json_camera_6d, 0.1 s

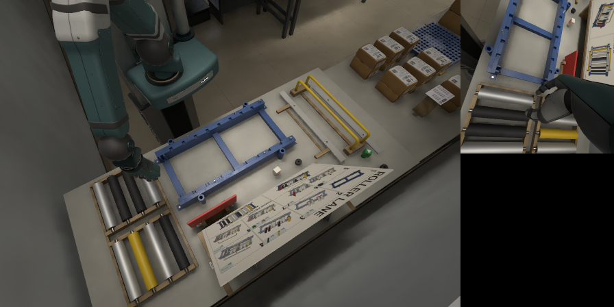R -299 79 753, -58 40 71, 81 25 52, 18, tips 20 35 125, 21 96 126, 5 40 64. Base. Camera 902, -3 -44 -90
{"arm": {"position": [-0.299, 0.079, 0.753], "rotation": [-0.029, -0.881, 0.472, 0.813, 0.254, 0.524], "gripper": 0.018, "thumb": [0.020, 0.035, 0.125], "index": [0.021, 0.096, 0.126], "middle": [0.005, 0.040, 0.064]}, "base": [0.000, 0.000, 0.000]}

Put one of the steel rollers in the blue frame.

{"arm": {"position": [-0.359, 0.110, 0.771], "rotation": [-0.127, -0.907, 0.403, 0.815, 0.136, 0.563], "gripper": 0.017, "thumb": [0.020, 0.035, 0.125], "index": [0.021, 0.096, 0.126], "middle": [0.005, 0.040, 0.064]}, "base": [0.000, 0.000, 0.000]}
